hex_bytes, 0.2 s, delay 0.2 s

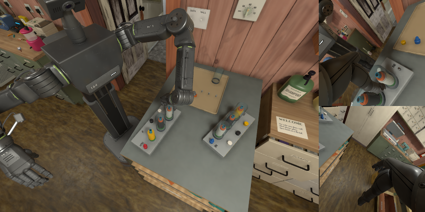R -402 477 110, 0 100 0, 75 0 -67, 81, tips 13 -10 103, 18 89 104, 3 90 105, -11 90 102, -24 88 86. L 27 636 454, 0 100 -1, 62 0 -78, 61, tips 19 -2 104, 19 -77 106, 4 -75 105, -9 -36 48, -18 -35 44. Base. Camera 1651, -3 81 58, 100 4 0

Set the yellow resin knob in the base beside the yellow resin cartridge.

8008008008008008000008008008008008008008008008008008008008008008007FF7FC7AD8008008002C17FF7F17F87F68277FF8078188018017E78067F37EE804800800800
